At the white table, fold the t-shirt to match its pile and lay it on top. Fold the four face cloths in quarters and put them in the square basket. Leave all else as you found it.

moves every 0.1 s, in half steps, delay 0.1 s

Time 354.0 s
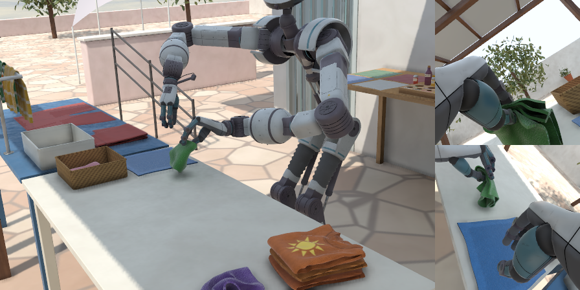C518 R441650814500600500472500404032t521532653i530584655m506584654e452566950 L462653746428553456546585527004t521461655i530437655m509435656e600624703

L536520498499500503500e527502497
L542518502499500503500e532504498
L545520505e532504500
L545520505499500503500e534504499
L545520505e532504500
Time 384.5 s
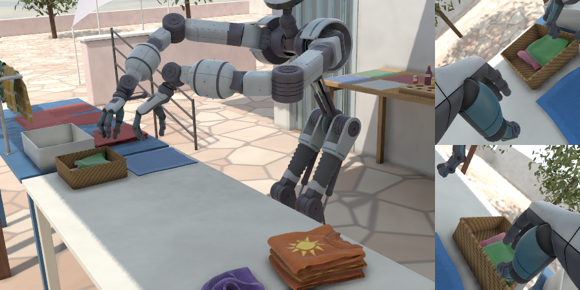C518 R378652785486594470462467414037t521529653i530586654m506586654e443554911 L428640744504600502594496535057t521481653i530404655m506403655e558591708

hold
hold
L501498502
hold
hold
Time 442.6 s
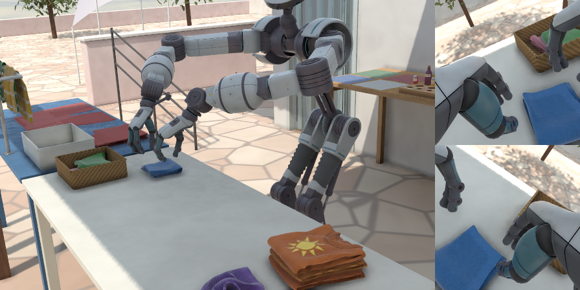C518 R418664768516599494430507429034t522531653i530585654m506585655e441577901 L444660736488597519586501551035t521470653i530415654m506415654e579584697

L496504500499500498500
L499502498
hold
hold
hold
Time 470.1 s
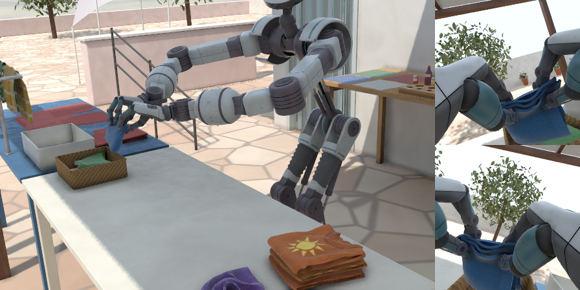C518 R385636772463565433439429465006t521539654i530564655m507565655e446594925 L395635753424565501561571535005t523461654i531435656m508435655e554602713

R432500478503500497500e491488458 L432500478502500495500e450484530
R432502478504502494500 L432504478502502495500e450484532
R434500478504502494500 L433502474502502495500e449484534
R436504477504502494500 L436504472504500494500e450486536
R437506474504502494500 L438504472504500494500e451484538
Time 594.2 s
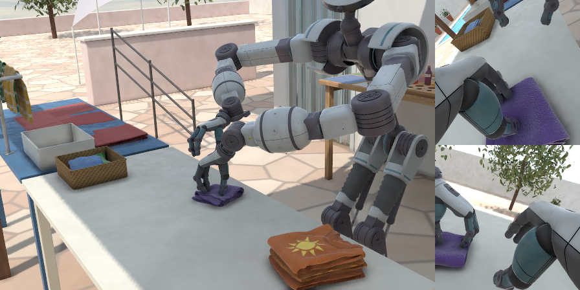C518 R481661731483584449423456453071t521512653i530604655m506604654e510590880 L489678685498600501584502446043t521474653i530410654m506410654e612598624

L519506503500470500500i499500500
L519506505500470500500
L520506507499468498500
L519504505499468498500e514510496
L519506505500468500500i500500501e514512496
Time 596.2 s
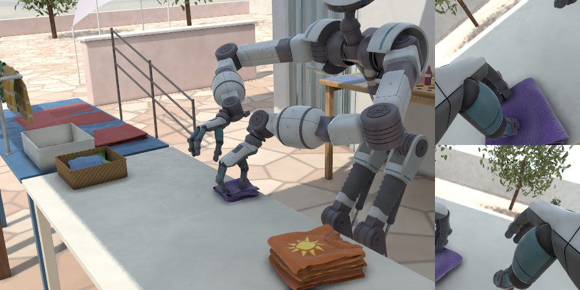C518 R481661731483584449423456453071t521512653i530604655m506604654e510590880 L506678689498600499588502547044t521474653i530410655m506410654e617611625

L510504502500488500500
L508506503500490500500
L505506502
Lt501503500
hold
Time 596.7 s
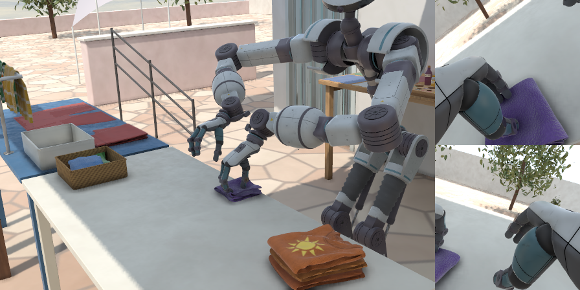C518 R481661731483584449423456453071t521512653i530604655m506604654e510590880 L508678690498600499584502554045t521475653i529410654m506409655e616612626

Li500500501
L503504501
L509504505
L517506510i501501500
L526506515
L532506519m499501500e509502496
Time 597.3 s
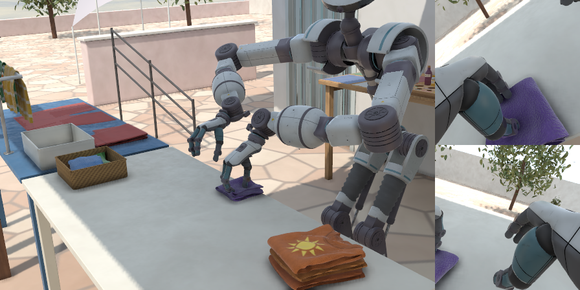C518 R481661731483584449423456453071t521512653i530604655m506604654e510590880 L511678691498600499584502554045t522475653i530410655m506409655e617613626

L529506518
L523504514t500502501
L514506507
Lm500500499
Lt499502500
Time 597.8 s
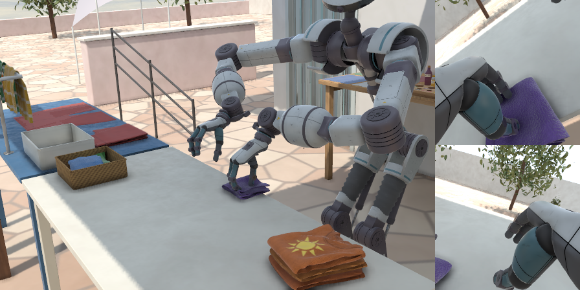C518 R481661731483584449423456453071t521512653i530604655m506604654e510590880 L515678694498600499584502555044t522474654i530410655m505410654e618613625

Lt499502500m501500500
L503504501i499500499
R504500498 L503498501500502500500
R507500497498500501500e498498496 L503490501502502504500
R511502495 L504478498503502507500t499501500
R516502496498498501500 L506472498503500507500i500500501
L504482498502500506500t500499500
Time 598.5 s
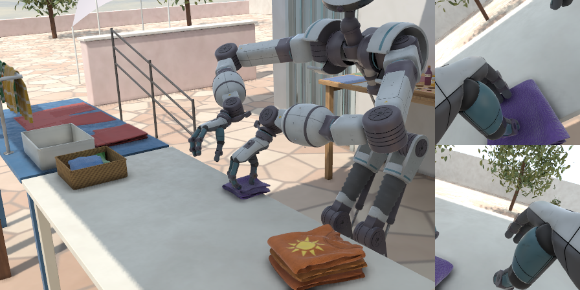C518 R483661730483584448423456454071t521512653i530604655m506604654e510591879 L516674694495600500584504554045t521476654i529410654m506410654e621612623

R504500498498500501500
L500500500
hold
hold
hold
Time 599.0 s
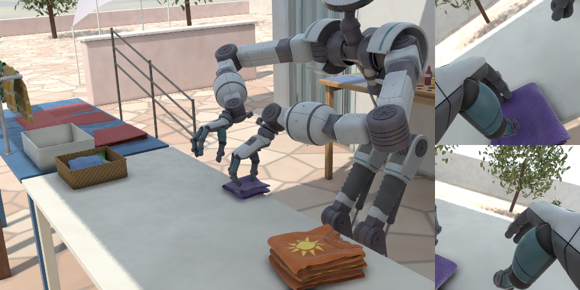C518 R484661729483583447424455454071t521512653i530604655m506604654e510591879 L516673694493600501584506554044t521475654i529410655m506410654e622612623

R512502497498500501500 L504492498500502506500t500503500i501497500m500497500
R524504494496500502500 L507484497502502514500t500506500i501494500m500493500
R533504491497498503500 L516482498502502521500t500509500i500491500m500490500
R537504489495498504500 L522482500502504525500e550504484
R543506489493498505500 L527484502502506530500e558508484
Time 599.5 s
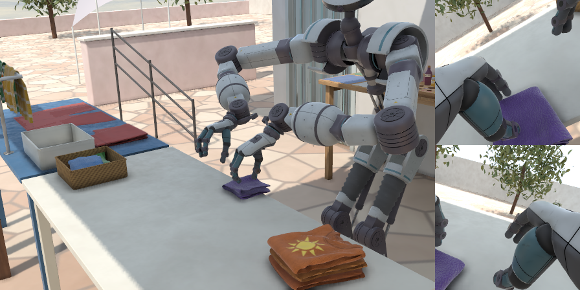C518 R492662727481581444425451454071t521512653i530604655m506604654e510595878 L519668693476597502584520551062t521483654i530401655m506400654e630613620

R546510490493500505500 L530488505502506532500e566518487
R549510488494500507500 L534492508500506532500e568524491
R551510487492498508500e498526484 L536496509499506533500e569528495
R556512488493498509500 L537500511497506534500e569532499
R560512488494500511500 L538504512495506535500e566534503
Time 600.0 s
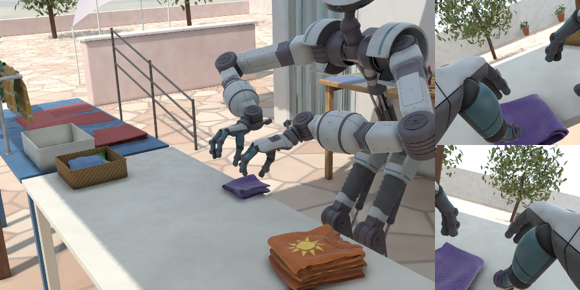C518 R505664724475576439430443457071t521512653i530604655m506604654e510602875 L527666695448585503576545546064t521484654i530400655m506399654e648619618

R565516490492500512500 L541510515493508535500e566538507
R568518491489500515500 L544514518493508535500e563538511
R569518493488500518500 L546514522490506534500
R568520496489500520500 L545516525489506531500
R566528498487500521500e513562473 L546526526486504530500
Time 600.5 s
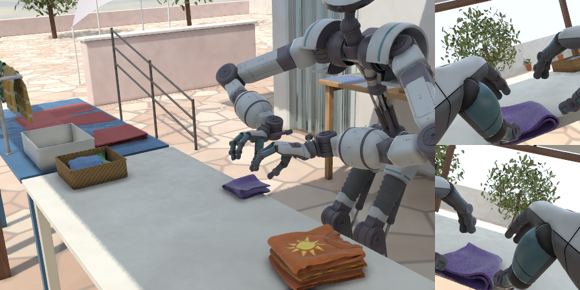C518 R523669722464565433440429464071t521512653i530604655m506604654e511617868 L537668701424566499561571537064t521484654i530400655m506399654e664629621

R564534502486500523500e516562472 L544534527486502528500
R552540504487500521500e519558477 L536544524488500522500
R536542504490500517500e516550482 L527548517490500517500
R513540499494500511500e511534485 L509544507493500509500
R492534492e504516488 L491536495497500503500
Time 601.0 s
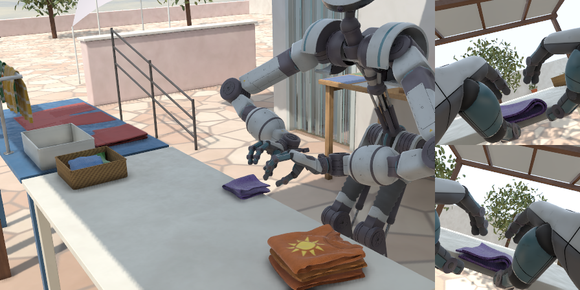C518 R533678722455552427452417471071t521512653i530604655m506604654e515631862 L544678704415552494548583529064t521484654i530400655m506399654e668639627

R479530487 L481530486
R475526487500500500500 L479526485500500500500
R478518490 L479518487
R484512492 L483512490e487498499
R490506496
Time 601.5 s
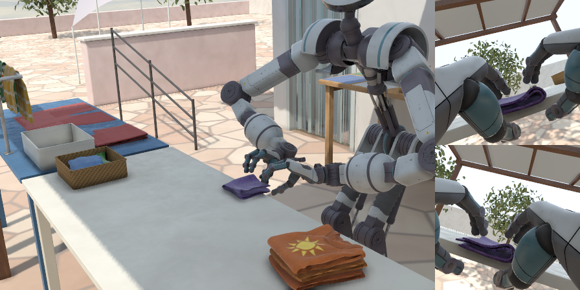C518 R527683719455551427452417471071t521512653i530604655m506604654e515632860 L538683701415552494548583529064t521484654i530400655m506399654e666640628

L497502499500500500500
hold
R500498500
hold
hold
R496500495 L496500495
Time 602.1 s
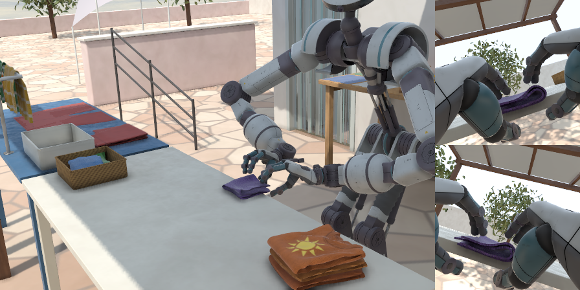C518 R527683719455552427452417471071t521512653i530604655m506604654e515632860 L538683701415552494548583529064t521484654i530400655m506399654e665640628

R491500489 L490500491
R485500485 L482500488
R480500484e490494487 L479500485
R476500484e489492485 L476498484
R475500482e491494489 L473498483
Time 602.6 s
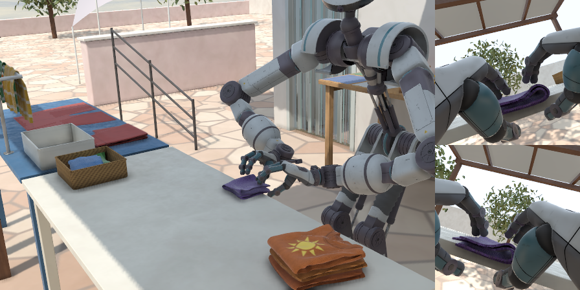C518 R523683715455552427452417471071t521512653i530604655m506604654e514631857 L534683698415552494548583529064t521484654i530400655m506399654e663639627

R473498483e494494490 L472498484
R474498485e492494492 L474498485
R483490490 L483486490
R492482497 L494478496
R497474499 L497470497e497486493
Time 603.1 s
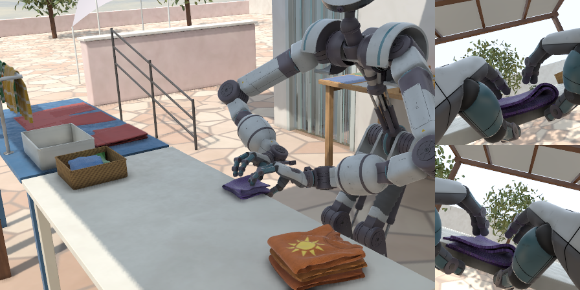C518 R517681712455552427452417471071t521512653i530604655m506604654e512630855 L528681694415552494548583529064t521484654i530400655m506399654e661637626

R497476499499500503500 L497474499e497486493
R497480499 L497478499499500503500e498490494
R497484499499500503500 L497484497
L498490496499500503500
L500496500
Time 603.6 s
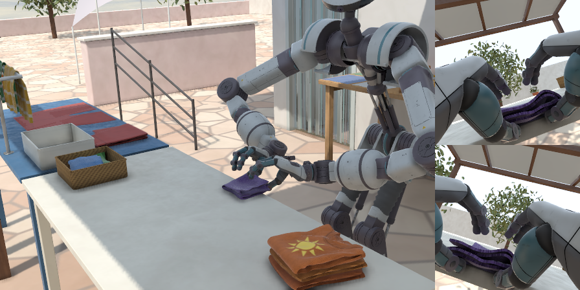C518 R517676712454550427453416472071t521512653i530604655m506604654e511628856 L528675694414551493547584528064t521484654i530400655m506399654e661635625

hold
R500500500
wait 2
Rt500505500i500497500m500497500 Lt500495500i500503500m500503500
R503502501t500507500i500495500m500495500 L502500499t500492500i500505500m500505500
R503504503i500495500m500495500 L503502501i500505500m500505500
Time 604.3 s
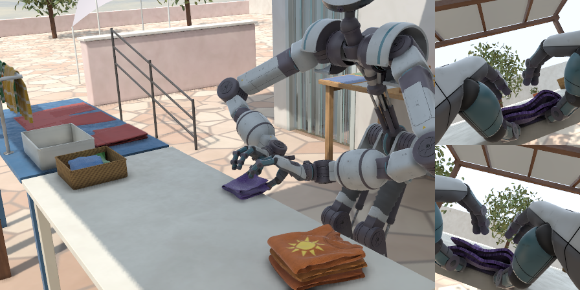C518 R517676712454550427453416472065t521516653i530601655m506601654e512628856 L528675694414550493546584528057t521480654i530403655m506402654e661635625

R503504503t500504500i500495500m500495500 L503504501t500495500i500505500m500505500
R503504503t500503500i500495500m500495500 L503504503t500496500i500506500m500505500
R505504502t500503500i500495500m500495500 L503504503t500496500i500506500m500505500
R504506500t500503500i500495500m500495500 L503504503t500496500i500506500m500505500
R503506501t500504500i500495500m500495500 L503504501t500496500i500506500m500505500
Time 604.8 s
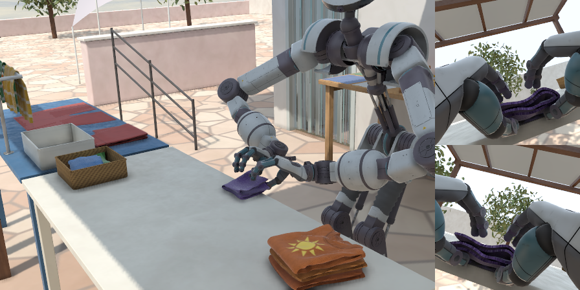C518 R518678712454550427453416472052t521521653i530594655m506593654e512629856 L529676695414550493546584528042t521473654i529412655m506410654e661636625

R503504503t500504500i500495500m500495500 L503504501t500495500i500506500m500505500
R503504503t500504500i500495500m500495500 L503504501t500495500i500506500m500505500
R503504503t500504500i500495500m500495500 L503506503t500494500i500506500m500505500
R503506501t500504500i500495500m500495500 L503506503t500494500i500506500m500505500
R503506501t500504500i500495500m500495500 L503504503t500495500i500506500m500505500
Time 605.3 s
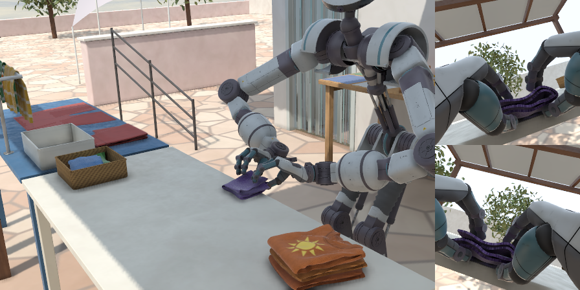C518 R519679713454550427453416472037t521527653i530585655m506584654e513630857 L529678695414550493546584528023t521464654i529422655m506419654e662637626

R503506503t500505500i500495500m500495500 L503504503t500494500i500507500m500505500
R503506503t500505500i500494500m500495500e497498497 L503504503t500494500i500507500m500505500
R503506503t500505500i500494500m500495500 L504506500t500494499i500507499m500505500
R503504501t500505500i500494500m500495500 L504504500t500493499i500508499m500505500
R503504503t500505500i500494500m500495500 L503504501t500493499i500508499m500505500
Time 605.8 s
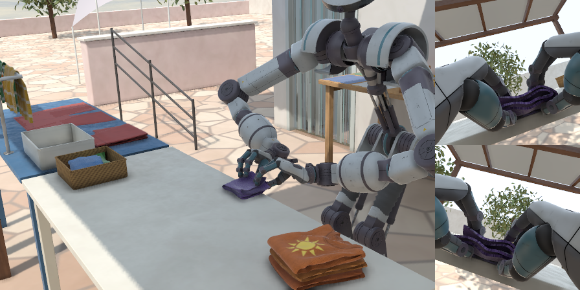C518 R520680714454550427453416472021t522534653i530576655m506577654e513630856 L530679696414550493546584528011t522460654i530430656m506426655e662637626

R503502501t500505500i500494500m500495500 Lt500498499i500502499m500506499
Rt500506500i500494500m500495500 Lm500506500
Rt500506500i500493500m500495500 Lm500506500
Rt500507500i500493500m500495500 Lm500506499
Rt500508499i500492499m500494500 Lm500507499
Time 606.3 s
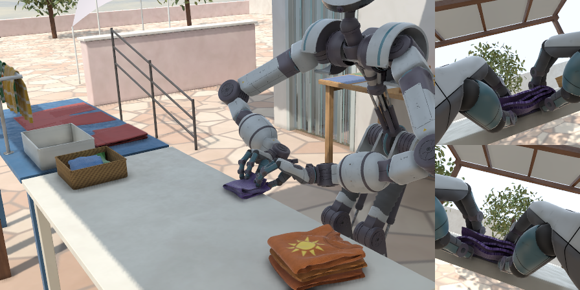C518 R520681714454550427453416472011t521538655i530569656m506570655e513630856 L530679696414550493546584528011t522462654i530429655m506432656e662638626

Rt500504499i500491498m500494499 Lm500507499
Ri500495498m500493499 Lt500484496i500510497m500506497
Rm500493499 Lt502470490i500518493m501509494
Rm500493499 Lt504460484i499525489m501513492
Rt501520495i499488496m500495497
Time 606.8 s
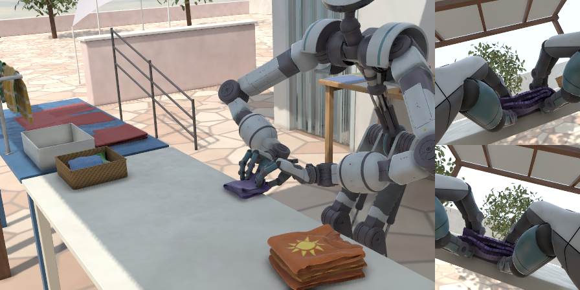C518 R520681714454550427454416472010t521536655i530567655m506565656e513630856 L530679696414550493546584528006t523459653i531432655m506433655e662637626

R500502500t503534489i498479492m501492494 Li498523489
Rt505543482i498473487m501488492
Ri500473488 Lm501515492
Rt506541483 Li501524489
Lt505463484
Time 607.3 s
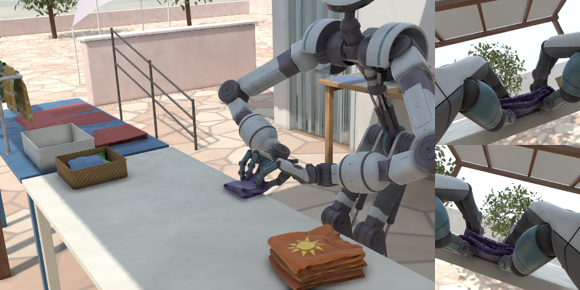C518 R520681714454550427454416472005t521539654i529564655m505565655e513630856 L530679696414550493546584528005t522458653i530432655m506433655e662638626

Rt505542482i499473487m501486493
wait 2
Ri499473487
hold
R500498500t505543482 L500498500
R497492499 L500492500
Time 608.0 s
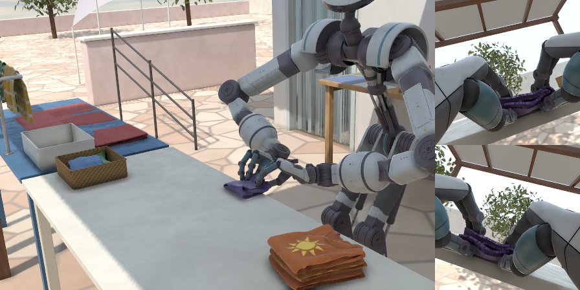C518 R520681714454550427454416472005t521539654i529564655m504565655e513630856 L530679696414550493546584528005t523458653i532432655m506433655e662637626

R497482499501500497500 L497482499501500497500
R494468496502500495500 L494468496502500495500e495480489
R491456493504500494500 L491458493504500494500e494472485
R485448491504500494500 L485448491504500494500e495470483
R483444490505500491500 L479442487505500491500e493466483
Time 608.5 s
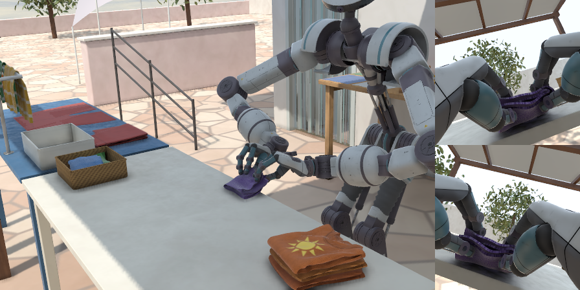C518 R518672712456554428450419470005t521539654i529564655m504564655e511625858 L528670695416554495550581530005t523458653i532432655m506433655e662632623

R475436487506500489500 L473436483506500489500e490460480
R469430483508500488500 L471432482508500488500e484454478
R466432480510498487500e476444499 L466432480507500486500e480452478
R462430477507500486500e476440495 L461432475507500486500e478450479
R457436475507500486500e479444491 L458434472508500488500e475450482
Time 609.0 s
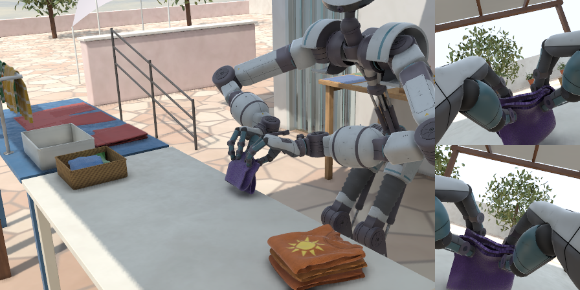C518 R510654707463563432441427465005t521539654i529564655m504564654e505611858 L520652690423564499559572536005t523458653i532433655m506433655e657620617

R456440473508500488500e481446491 L455440471506500489500e474450485
R454444472509500490500e482448488 L453444470506500489500e472452486
R454446472507500491500e483450485 L452448468506500489500e471454488
R454454472507500491500e485454485 L453456470506500489500e472460490
R454460474505500491500e487458484 L456460473505498491500e474462494
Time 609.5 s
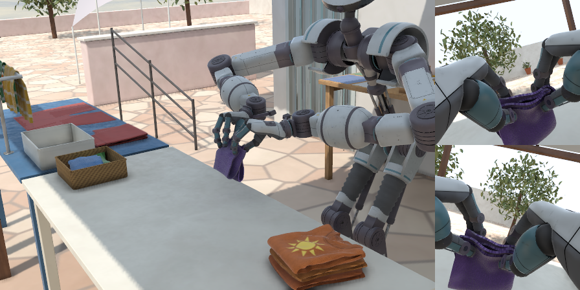C518 R496639699471572437434437459005t521538654i529564655m504564654e500598854 L506637681431572504567562540005t523458653i532433654m506433655e650608614

R460466478503500492500e489464485 L460468476504500494500e476468495
R466472480504500494500 L466474480502500495500
R474482485503500497500 L476482484502500495500
R483486490501500497500 L484484487
R492496497 L493494494
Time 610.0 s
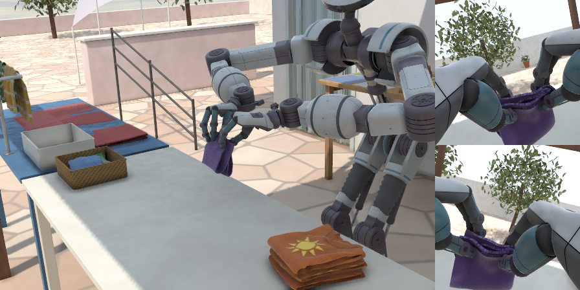C518 R489633695474574438431441458005t521538654i529563655m504564654e498591851 L499632677434575505569559542005t523458653i532433654m506433655e645601613

hold
L500500500
hold
R500500500
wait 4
B501497500
B502494500
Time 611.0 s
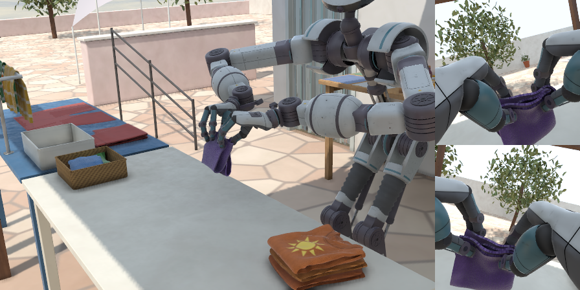C518 R489633695474574438431441458005t520538654i529563655m504564654e498591851 L499632677433574505569559542005t523458653i532433654m506433655e644601613

B503491500
B504488500
B505484500
B506481501
B506479501
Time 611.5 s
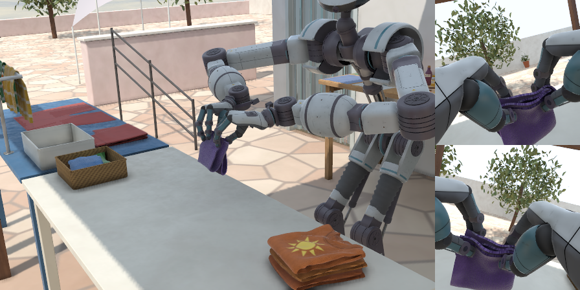C518 R483633700474574438431441458005t520538654i529563655m504564654e492591856 L493632682433574505569559542005t523458653i532433654m506433655e639601618

B507477500
B508474500
B509472500
B509470500
B510468500
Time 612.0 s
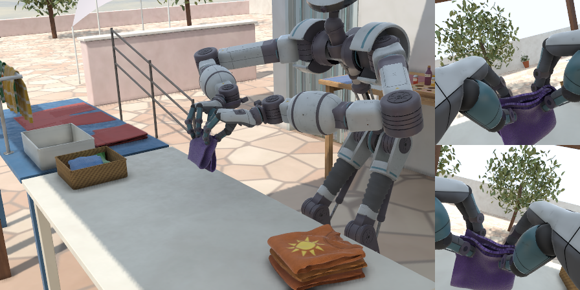C518 R473633709474574438431441458005t520538654i529563655m504564654e481591866 L484632691433574505569559542005t523458653i532433654m506433655e628601629

B510466501
B511465501
B511464501
B512462500
B512461500
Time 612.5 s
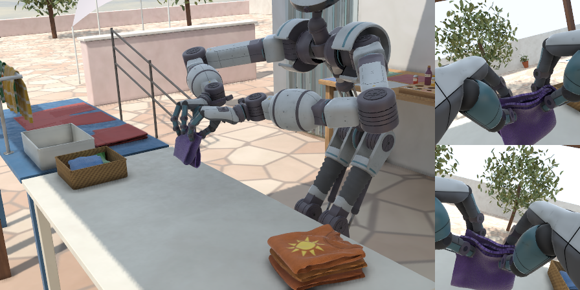C518 R459634722474574438431441458005t520538654i529563655m504564654e465591880 L469632704433574505569559542005t523458653i532433654m506433655e613601642

B512461500
B512461501
B512461501
B512461500
B512461500
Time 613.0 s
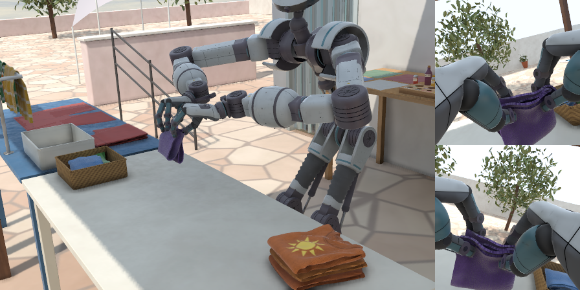C518 R442633736474574438431441458005t520538654i529563655m504564654e448591894 L453632719433574505569559542005t523458653i532433654m506433655e596601657

B512462501
B511463501
B511464500
B511465500
B510467500
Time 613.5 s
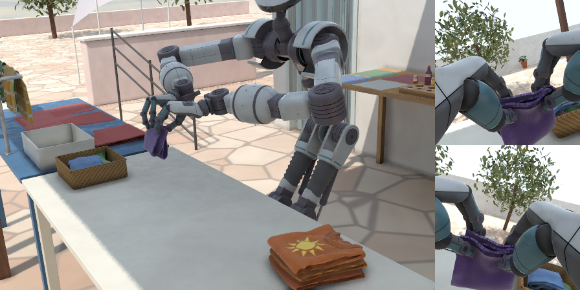C518 R426633750474574438431441458005t520538654i529564655m504564654e433591908 L437632733433574505569559542005t523458653i532433654m506433655e581601671

R500500500502500499500 B509468500
B509470501
B509473501
B508475500
B507478500
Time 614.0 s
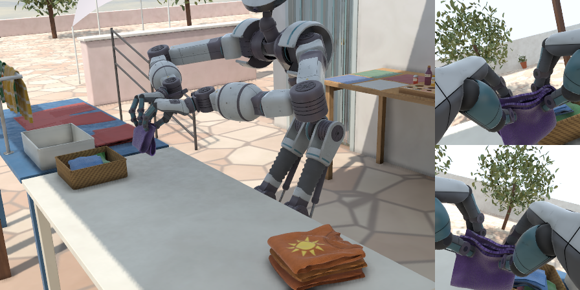C518 R412634763475574438431441457005t520538654i529564655m504564654e420591919 L423632745433574505569559542005t523458653i532433654m506433655e569601682

B506480500
B505483500
B504486500
B503489500
B503491500
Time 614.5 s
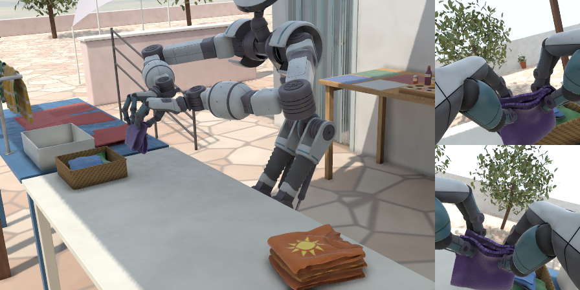C518 R406634769475574438431441457005t520538654i529564655m504564654e413591925 L416632751433574505569559542005t523458653i532433654m506433655e562601688

B502494500
hold
hold
hold
hold
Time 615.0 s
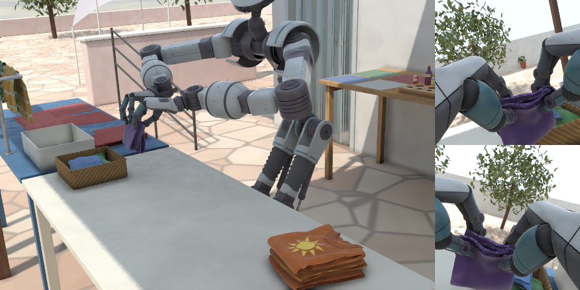C518 R405633770475575438431441457005t520538654i529564655m504564654e412591926 L415632752433574505569559542005t523458653i532433654m506433655e561601689

hold
hold
hold
R494498500 L494498500
R484496502 L484498502
